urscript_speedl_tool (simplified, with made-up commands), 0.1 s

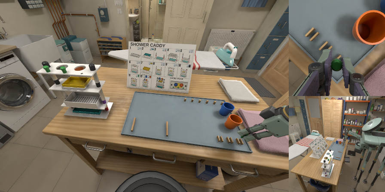R 409 409 228, -15 97 20, 80 0 60, 15. Base. Head 8 42. Camera 492, 0 67 74, 100 0 0

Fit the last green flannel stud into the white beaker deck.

speedl(in_tool([0.173, -0.116, -0.073, 0.06, 0.00, -0.26]), a=5)
rq_move(236)
set_base([0.000, 0.000, 0.00])
set_head([0.00, 0.00])
